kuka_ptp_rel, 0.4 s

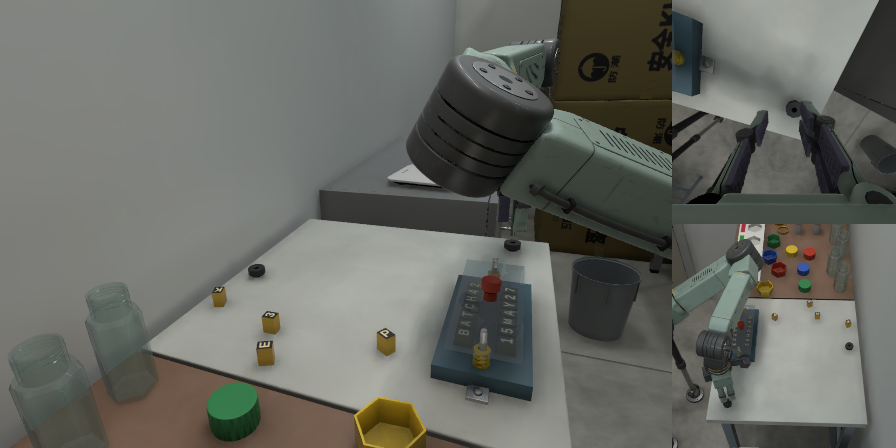R joints -49 111 67 128 59 95 -120, 530 -121 71, -1 1 -100, 58 -81 -1, 41. Torso joints 475. Base. Camera 319 585 332, 62 -70 -36, -76 -65 -5

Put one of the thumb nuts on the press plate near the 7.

PTP_REL {A1 2.67, A2 -0.76, A3 4.01, A4 1.13, A5 3.43, A6 -2.50, A7 -2.70}
